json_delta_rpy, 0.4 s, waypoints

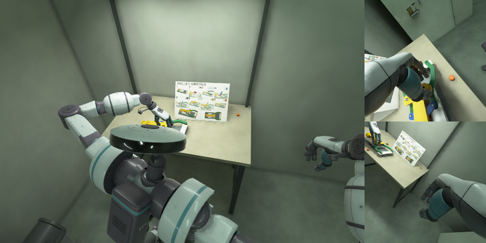R 527 -499 386, 0 0 -100, 81 59 0, 28, tips 22 33 153, 34 82 155, 9 82 154. L 565 374 103, 0 0 -100, -36 93 1, 38, tips 21 -27 154, 33 -85 154, 9 -85 155. Base. Camera -159 -375 1075, 58 46 -67, 58 -81 -6

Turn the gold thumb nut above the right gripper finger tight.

{"right": {"position": {"x": 1.4, "y": -0.7, "z": -1.1}, "rotation": {"roll": -0.2, "pitch": -0.1, "yaw": -0.4}, "thumb": {"thumb_x": 0.2, "thumb_y": 0.3, "thumb_z": -0.2}, "middle": {"middle_x": 0.0, "middle_y": 0.2, "middle_z": 0.0}}, "left": {"position": {"x": 26.5, "y": 1.2, "z": -1.7}, "rotation": {"roll": 0.0, "pitch": -0.4, "yaw": -0.3}, "grip": 0.19, "thumb": {"thumb_x": -4.9, "thumb_y": -15.1, "thumb_z": -3.0}, "index": {"index_x": 0.2, "index_y": 0.3, "index_z": 0.0}, "middle": {"middle_x": -0.1, "middle_y": 0.0, "middle_z": -0.2}}, "base": {"forward": 0.1, "left": 0.0, "turn_left": 0.0}}
